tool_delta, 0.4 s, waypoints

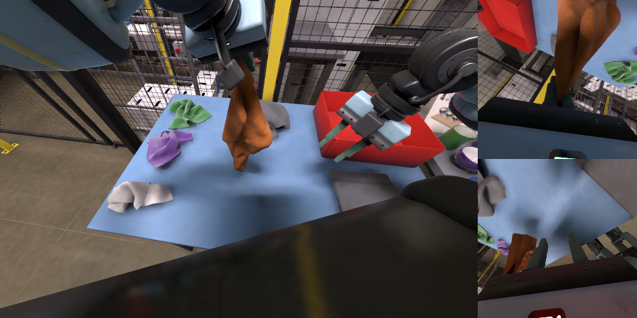R 223 297 239, -35 94 -1, 63 23 -74, 39. L 17 150 339, 36 73 59, -93 31 19, 4. Base. Head -14 54. Camera 499, 0 81 58, 100 0 0

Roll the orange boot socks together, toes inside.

R500500500 L491496494514479523496 B500500500 E500500
